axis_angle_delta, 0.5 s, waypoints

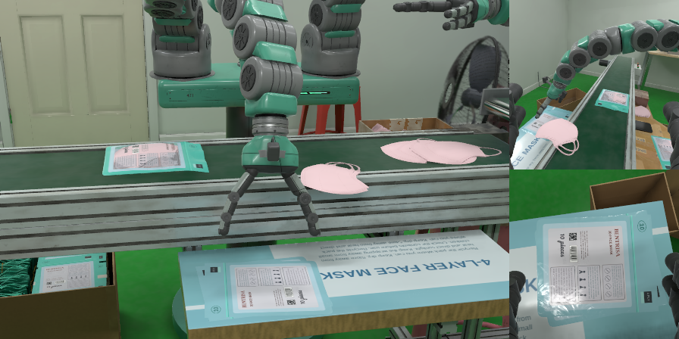R 885 -104 785, 41 -6 -91, -7 -100 4, 126, tips 0 -75 146, 12 74 147, -12 74 147. L 578 257 1088, 30 -95 -7, -95 -30 6, 126, tips 0 75 145, 12 -74 147, -12 -74 147. Camera 1744 -261 1219, -92 14 -36, 15 99 2

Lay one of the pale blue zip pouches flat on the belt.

right position: 0.9 -0.3 -3.0; rotation: -0.06 0.95 -0.32 1.5; thumb: 0.0 0.0 0.0; index: 0.0 0.0 0.0; middle: 0.0 0.0 0.0
left position: 0.0 0.0 0.0
